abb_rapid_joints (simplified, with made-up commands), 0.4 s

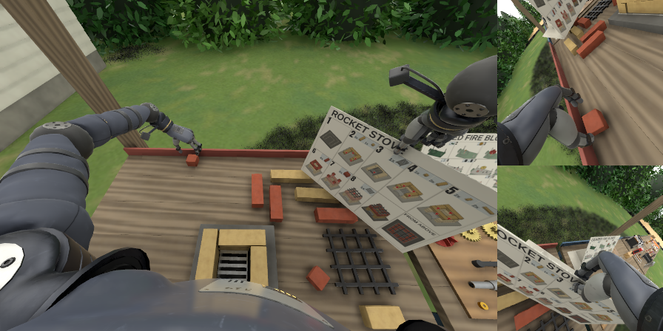R joints 111 62 -96 124 69 -101 97, 477 -301 1160, 0 0 -100, 77 -64 0, 0, tips 16 38 124, 24 51 125, 6 51 125, -10 43 56, -22 42 51. L joints 76 50 -103 47 139 -69 -101, 572 393 888, 0 1 -100, -13 99 1, 66, tips 15 -6 124, 24 -87 126, 6 -87 125, -10 -40 66, -21 -39 59. Torso joints 761. Base. Camera 120 12 1465, 59 13 -80, 21 -98 0
T_ROB_R: MoveAbsJ [111.2,62.3,-95.7,124.4,68.9,-101.5,96.7], v10, fine, tool0;
T_ROB_R: g_MoveTo 0.0;
T_ROB_R: Set_thumb [15.6,38.3,123.7];
T_ROB_R: Set_index [24.3,50.9,125.3];
T_ROB_R: Set_middle [5.8,50.9,124.6];
T_ROB_R: Set_ring [-9.9,42.5,56.1];
T_ROB_R: Set_little [-21.7,41.6,50.9];
T_ROB_L: MoveAbsJ [76.1,49.7,-103.2,47.5,139.5,-68.7,-101.4], v10, fine, tool0;
T_ROB_L: g_MoveTo 65.7;
T_ROB_L: Set_thumb [15.0,-6.4,124.4];
T_ROB_L: Set_index [23.6,-87.2,125.8];
T_ROB_L: Set_middle [6.4,-87.0,125.1];
T_ROB_L: Set_ring [-10.0,-40.4,66.0];
T_ROB_L: Set_little [-21.4,-39.1,59.5];
Set_torso [761.5];
Set_base [0.0,0.0,0.0];

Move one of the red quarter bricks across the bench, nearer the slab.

T_ROB_R: MoveAbsJ [111.1,62.0,-95.7,124.1,69.0,-101.5,96.6], v10, fine, tool0;
T_ROB_R: Set_thumb [18.1,58.9,114.9];
T_ROB_R: Set_index [20.6,39.8,120.6];
T_ROB_R: Set_middle [5.3,42.8,120.5];
T_ROB_R: Set_ring [-10.4,42.0,56.6];
T_ROB_R: Set_little [-21.1,41.2,51.1];
T_ROB_L: MoveAbsJ [76.1,50.1,-103.1,47.9,139.4,-68.6,-101.3], v20, fine, tool0;
T_ROB_L: g_MoveTo 65.6;
T_ROB_L: Set_thumb [14.6,-6.5,124.7];
T_ROB_L: Set_index [23.6,-86.6,125.8];
T_ROB_L: Set_middle [6.4,-87.3,125.5];
T_ROB_L: Set_little [-21.5,-39.4,58.8];
Set_base [0.2,0.0,-0.5];
